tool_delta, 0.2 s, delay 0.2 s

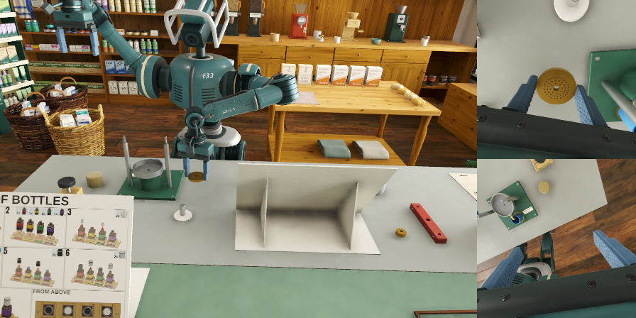R -523 224 1147, 0 100 0, -97 0 24, 110. L -127 597 985, 0 100 0, -95 0 30, 58. Base. Camera 688, 1 47 88, 100 -3 0

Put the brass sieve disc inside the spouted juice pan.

R500500500 L551576451500501486490 B500500500
